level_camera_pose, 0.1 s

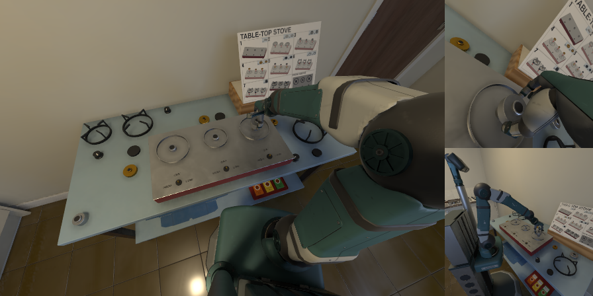R 154 527 480, 0 100 0, -5 0 100, 34, tips 15 13 124, 15 79 125, 6 45 63. Base. Camera 658, 0 84 54, 100 0 0
R538632370500600500495500600034t500500500i500500500m500500500 B500500500

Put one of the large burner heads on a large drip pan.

R537634370500600500495500600019t501512499i501488498
